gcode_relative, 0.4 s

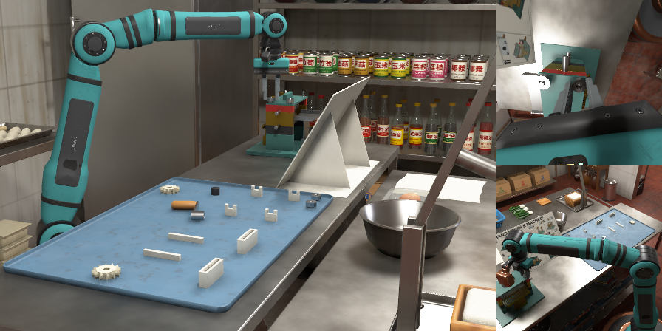R 544 477 190, 0 0 -100, -90 -44 0, 26. Base. Camera 1422 -1436 495, -43 87 -25, 89 45 0

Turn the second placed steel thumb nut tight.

G91 G1 X-0.2 Y0.3 Z0.8 A0.0 B0.0 C-43.0 S0.4
